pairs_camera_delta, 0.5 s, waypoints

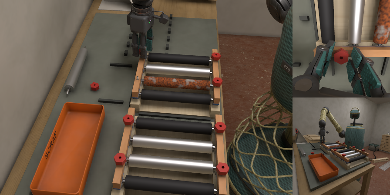R -13 -170 1176, 0 73 69, -40 63 -67, 38. Base. Camera 814, 0 -73 -69

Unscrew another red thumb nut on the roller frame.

position x=+0 y=+0 z=-1 rotation rx=+0.2 ry=+30.7 rz=+28.9 | base forward=+0 left=+0 turn_left=+0.0
